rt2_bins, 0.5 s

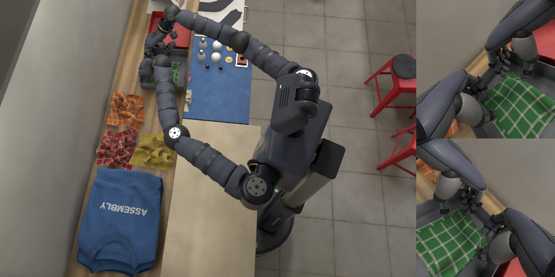R 709 -216 469, -16 10 -98, 75 66 -5, 29, tips 15 25 124, 21 69 125, 4 68 125, -13 69 122, -28 72 109. L 681 -134 467, -6 -18 -98, -100 5 5, 29, tips 15 -25 125, 21 -69 126, 4 -69 125, -13 -70 121, -27 -71 109. Base. Camera 95 560 1784, 16 -36 -92, -90 -44 1

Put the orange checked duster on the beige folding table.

0 128 128 140 129 127 128 178 128 128 128 128 128 128 128 128 128 128 128 128 128 128 128 128 128 142 128 126 128 177 128 128 128 128 128 128 128 128 128 128 128 128 128 128 128 128 128 128
